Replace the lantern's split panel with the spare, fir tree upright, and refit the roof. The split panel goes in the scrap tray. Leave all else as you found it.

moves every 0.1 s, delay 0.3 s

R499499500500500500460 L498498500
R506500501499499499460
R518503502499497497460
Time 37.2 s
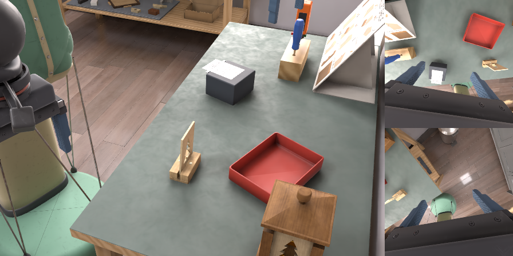C539 R442606357500600500433500426110e319570332 L559602490500600500433500426110e534567613

R534506504498494495500
R548509506497491493461
R559512508496489491500e549504499
R562512508495489490500
R563511508495489490500
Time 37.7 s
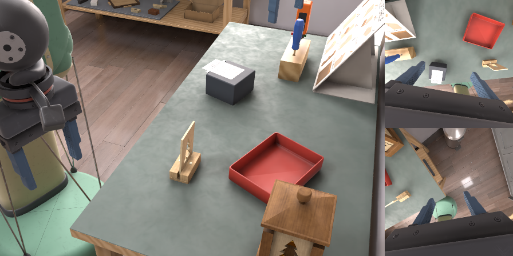C539 R457609359506600498440502420050e331571331 L559602490500600500433500426110e534567613

R563511508496488490500
R564511508496488490500
R565512508495488489500e550511508 L498498500
R564511508495489489500e549510510
R563511509495489490500
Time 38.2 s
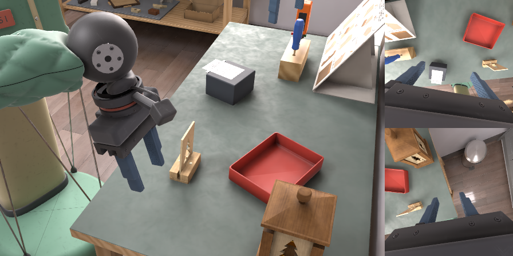C539 R492616363524597494459504409050e357574333 L559602490500600500433500426110e534566613

R562511509496489490500
R562510508496489490500
R553509506496490491500
R542506506497492492500
R526503503498495495500
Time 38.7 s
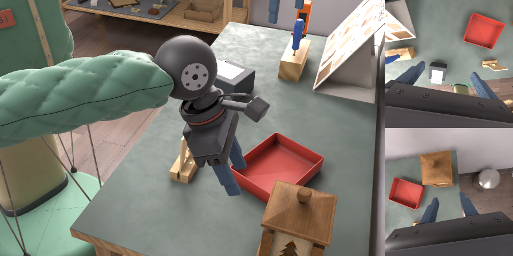C539 R527623368542590493480502402050e381580339 L559602490500600500433500426110e534566613

R512500501498498497500
R503498501499499498500
R499498500
hold
hold
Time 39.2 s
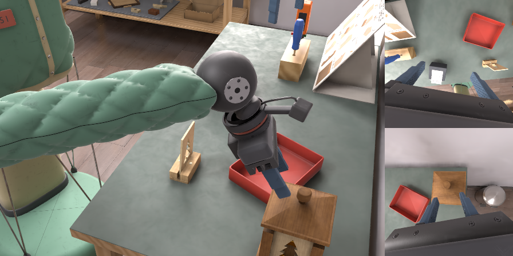C539 R541626370550587494489500401050e390583343 L559602490500600500433500426110e534566613

hold
hold
R497497500
hold
hold
R498498500
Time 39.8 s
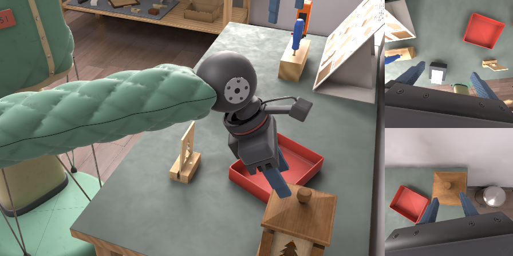C539 R541626370550587494489500401050e390583343 L559602490500600500433500426110e534566613

hold
hold
R505504500
R512510499
R517515498
R520517497
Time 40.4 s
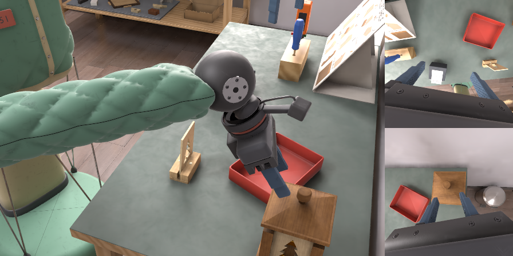C539 R541626370550587494489500401050e390584343 L559602490500600500433500426110e534566613

R518515499
R512510499
R505505499
R500501499
hold
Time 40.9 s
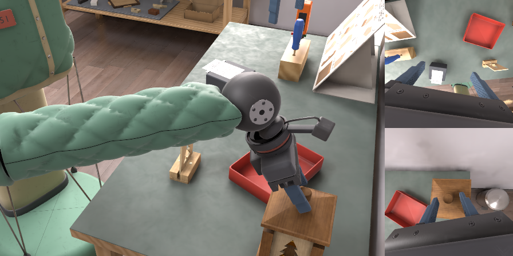C539 R551635369550587494489500401050e399588348 L559602490500600500433500426110e534566613

hold
hold
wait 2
R499498500500500500460
R499498500500500500460
R498498500500500500460
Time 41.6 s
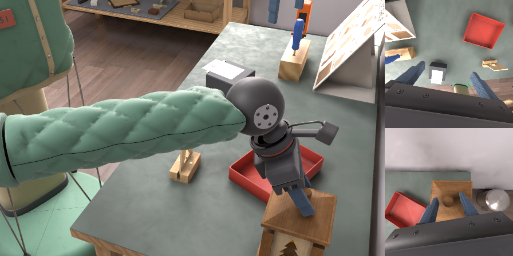C539 R552636369550587494489500401050e399588348 L559602490500600500433500426110e534566613

hold
hold
R499498501500500500460
R499498500500500500477
hold
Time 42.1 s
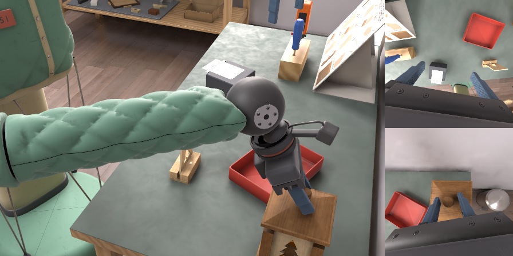C539 R552636369550587494489500401023e399588348 L559602490500600500433500426110e534566613

hold
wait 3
R498490501 L496501489500503500460
R496481501 L494505475500507500460
R487476502 L492509459500512500460
R474477503 L489512449500516499460
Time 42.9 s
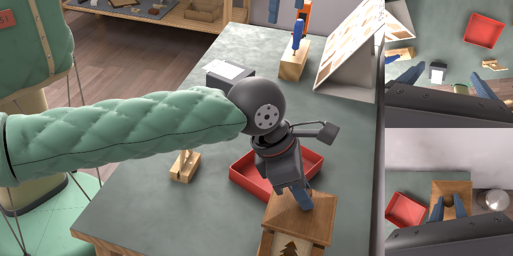C539 R552635369549587494489500401023e399588348 L559602490500600500433500426110e534566611

R456484506 L487514441500518499462e517493441
R443493510 L487514440500518500500e515494438
R437496512 L487514440500518500500e513498436
R435496513e453500484 L488515439499518500500e511501434
R436497513e453500486 L489515439499518499500e508502434
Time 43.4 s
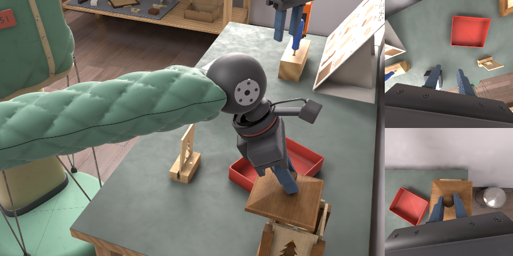C539 R538626371550587494488500401023e385583341 L555609464500600501415500447032e542562586

R436498512e452501487 L489516439499518499500e505504432
R437499511 L488515439500518500500e502507432
R439498511 L488515437500519500500e499509430
R451498509 L488515439499519499500e496510432
R463498508 L489515439499519499500e493513432
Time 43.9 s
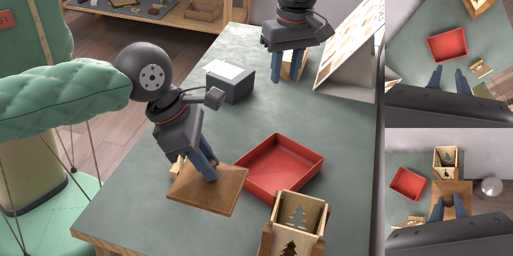C539 R504626377550586494488500401023e356582332 L549618430500600501402500478032e546562553

R479498505 L489515440499518500500e489513431
R491499503 L489515439499518500500e485514430
R498499502 L490515442499517499500e483517434
L491514446499517499500e481518437
L492517459499513500500e483518450
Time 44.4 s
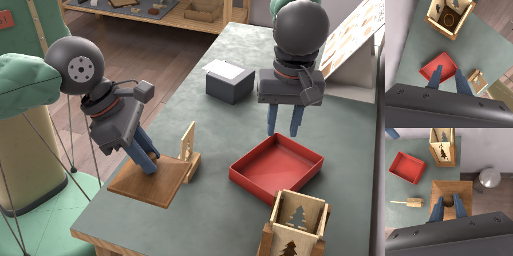C539 R484626380550587494489500401023e342582330 L543628392500600501402500517032e542566519

R499498502 L495518476499507500500
L499514491499503499500
L500505499
L500500502
L500499502500500500500
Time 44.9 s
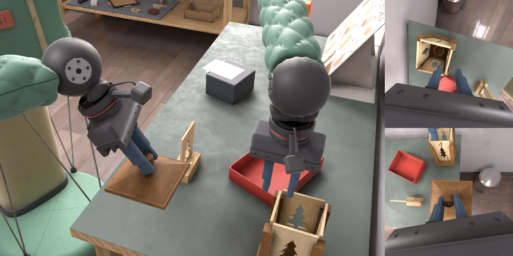C539 R483626380550587494489500401023e342582331 L540638373500600500407500536032e536573500

hold
hold
hold
hold
R500498503 L500497503
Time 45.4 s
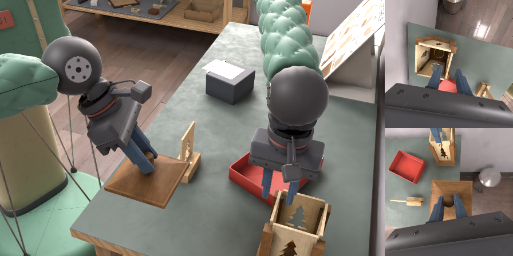C539 R483625380550587494489500401023e342582331 L540639373500600500407500536032e536573500

R501498504 L500496504
hold
R501498502
hold
hold
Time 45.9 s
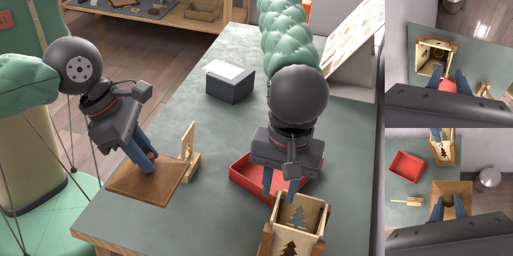C539 R484626381549587494489500401023e343582331 L540638373500600500407500536032e536573501

L500510501
L500522501
L500528501
L500524501e497518490
L500516501e496511490
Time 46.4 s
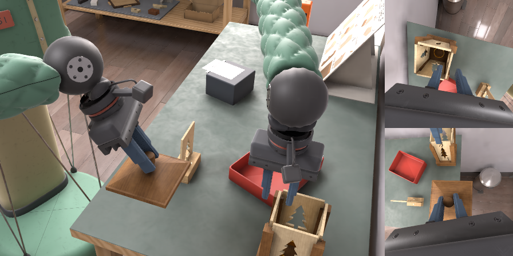C539 R484625381550587494489500401023e343582331 L540643373501600500407500536032e536576500

R499497502 L499507501
hold
hold
hold
hold
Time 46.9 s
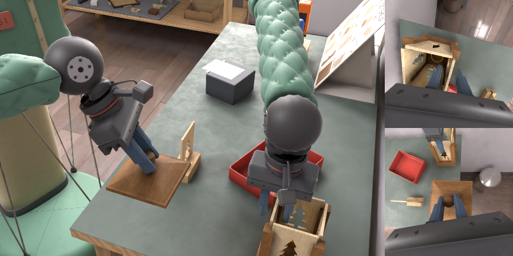C539 R484625381550587494489500401023e343582331 L540651373500600500407500536032e536579499

L500499502
hold
hold
L499499501
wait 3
L500498502500500500468
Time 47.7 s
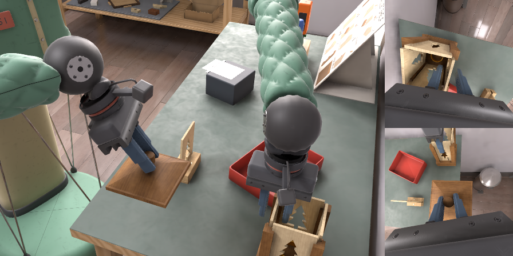C539 R484625381550587494489500401023e343582331 L540652373500600500407500536032e536579499

hold
hold
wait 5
L500487501
L500474501
L499465502
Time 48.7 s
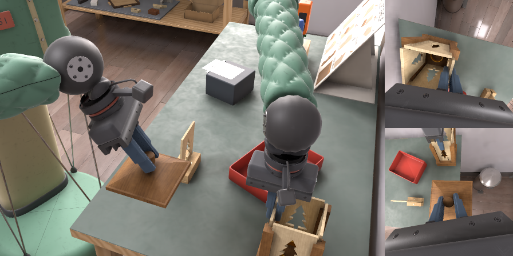C539 R484625381550587494489500401023e343582331 L540651373500600500407500536005e536579500

L499460502e495486494
L500456501e494483493
L500457501e494486492
L500459501e494489492
L500460503500499501500e494488493
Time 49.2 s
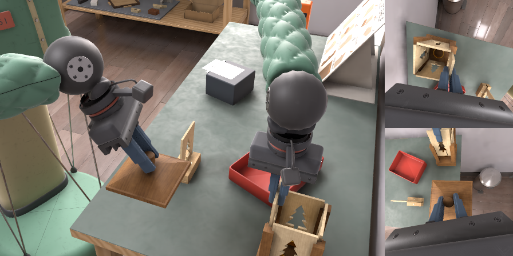C539 R484625381550587494489500401023e343582331 L540636373501600500407500536005e535570501

L499463512499495504500
L497473524498490507500
L497497538497483512500
L497521548497477516500e522529548
L500532552497475518500e522535554
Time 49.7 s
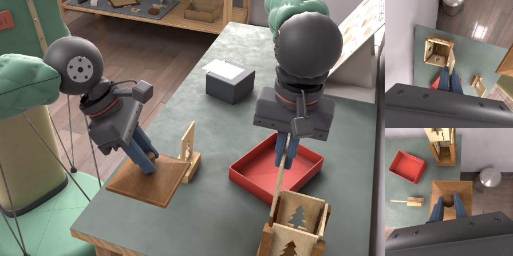C539 R484626381550587495489500401023e343582331 L539615376497600499405497531005e536563507

L502533551497475519500e518535557
L505533550496474519500
L509532548496474518500
L514532547496474518500
L518532546497474518500e502533557
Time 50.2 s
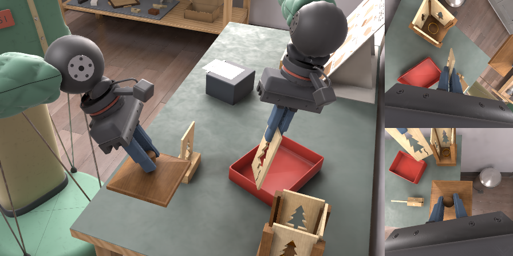C539 R484626381549587494489500401023e343582331 L539628401471595486405469491005e547577540

L522531544497475518500e498530556
L521528538496478516500e496526546
L517527529498483512500
L510523517499489507500
L504513507500495503500
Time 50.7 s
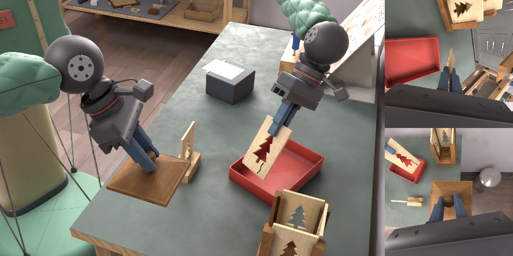C539 R484625381549587494489500401023e343582331 L548645425454580461434440454005e547593574

L500506502
L498501500500500500500
hold
L499498501
hold
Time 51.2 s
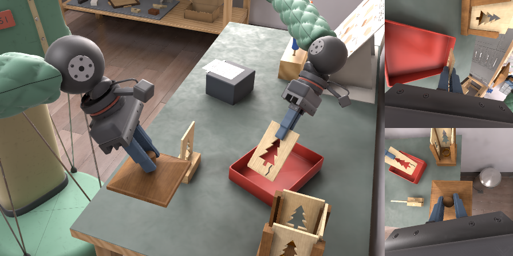C539 R484625381549587494489500401023e343582331 L553654432453574453448433447005e546597580

hold
hold
L498497499
L497497498
L497497498
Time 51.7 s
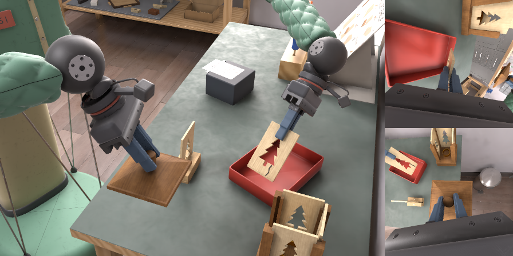C539 R484625381549587494489500401023e343582331 L553654432453574453448433447005e546597580

hold
hold
hold
L496509497
L493520495
L492522494
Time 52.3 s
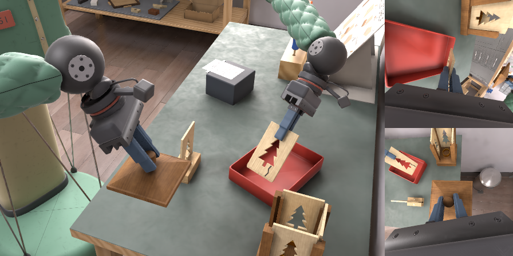C539 R484625381549587494489500401023e343582331 L552654431453574453448433447005e546597580

L494519495e501510487
L496512497e501506489
L498503499e501505490
L498499500e501504491
Le501503491
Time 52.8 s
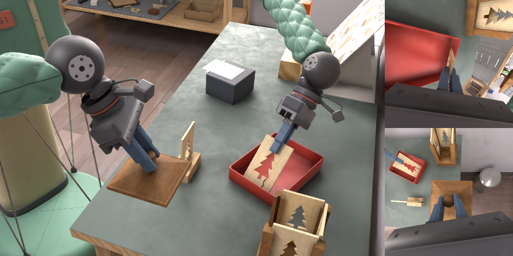C539 R484625381549587494489500401023e343582331 L550664429452574453448433447005e546601577

hold
L499498500500500501500
hold
hold
hold
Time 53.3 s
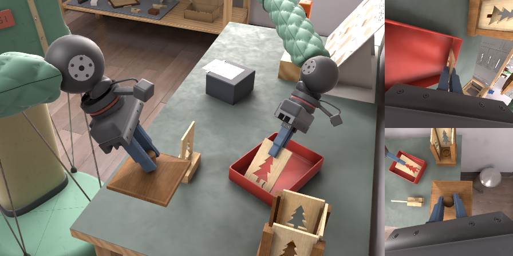C539 R484625381549587494489500401023e343582331 L549664429453574453448433447005e546602577

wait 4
L499498501500500499540
hold
L499498500
hold
hold
hold
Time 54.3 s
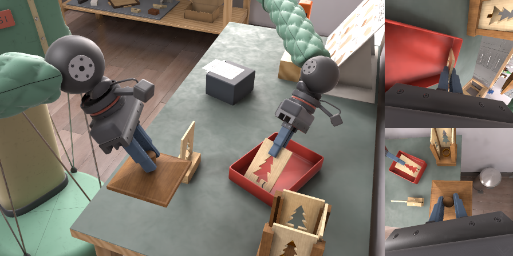C539 R484625381549587494489500401023e343582331 L550664429452574453448433447015e546601577

hold
hold
L502509503503499498500
L505520507506499495500
L509524510507500492500
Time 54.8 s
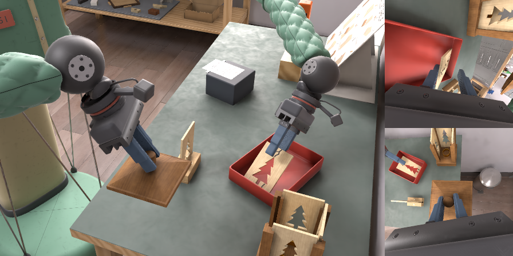C539 R484625381549587494489500401023e343582331 L550664429452574453448433447045e546602577

L512522513508500491500e502496489
L512512514507500493500
L512501514505500495500
L509480511503500497500
L503462508501502498500
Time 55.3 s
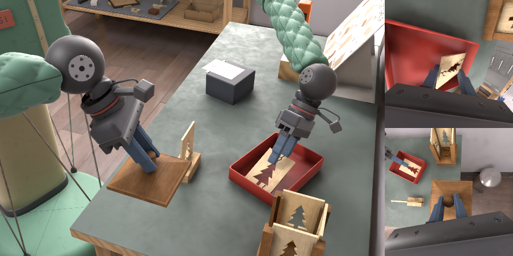C539 R484626381549587494489500401023e343582331 L554675434461584461442445440045e547600576

L485456505501510495500e501483497
Re503500500 L466461503502518491500e502479489
L452469500503524488500
L446478500503528487500
L445480499503529486500
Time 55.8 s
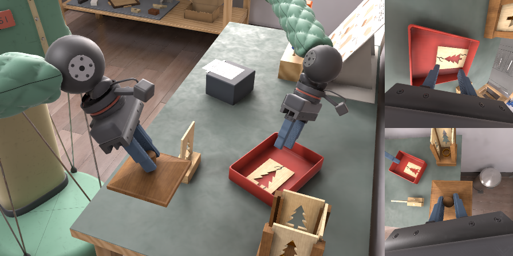C539 R484625381549587494489500401023e342581331 L553661439465588468432453444045e547591578

L444482499503529486500e503484472
Re505507500 L444481499503529486500e502480466
L444480499503530486500
L446482498503528487500
L448482498503527487500
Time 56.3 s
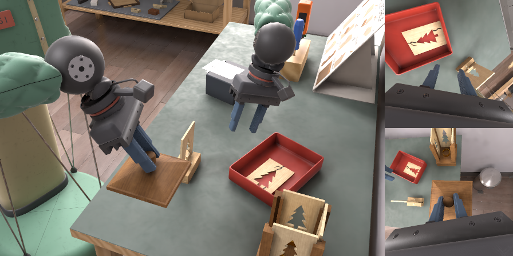C539 R484625381549587494489500401023e343582331 L525650438478597489404477486045e548581568

L459491499503522490500
L471499499502516493500e499493473
L486504500e499497484
L495503501500502499500e500502492
hold
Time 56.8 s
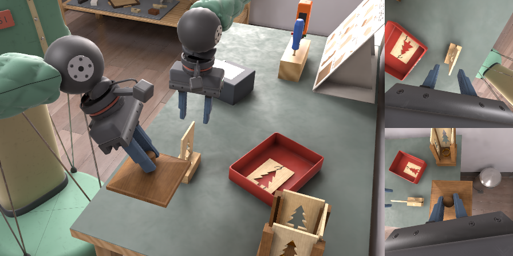C539 R484625381550587494489500401023e343582331 L500643437499600500405499532045e547573552

hold
hold
hold
hold
hold
